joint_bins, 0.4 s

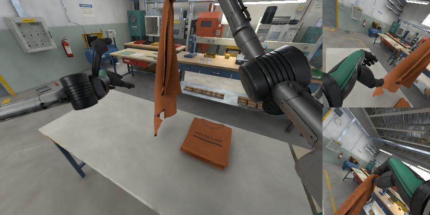R joints 94 18 -34 48 43 -44 3, 752 -186 778, 77 18 -61, 60 13 79, 0, tips 16 39 124, 22 52 126, 3 48 125, -13 47 121, -27 49 109. L joints 87 46 -83 121 24 -68 142, 545 31 512, 56 -67 -49, -79 -60 -10, 60, tips 15 -9 124, 21 -85 125, 4 -84 125, -12 -84 122, -27 -87 109. Torso joints 437. Base. Head -11 36. Camera 87 -17 712, 79 -16 -59, -20 -98 0

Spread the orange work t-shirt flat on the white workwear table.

131 121 122 136 114 122 148 0 128 128 128 128 128 128 128 128 128 128 128 128 128 128 128 99 133 123 117 89 162 157 161 128 128 128 128 128 128 128 128 128 128 128 128 128 128 128 128 128 128 128 128 128
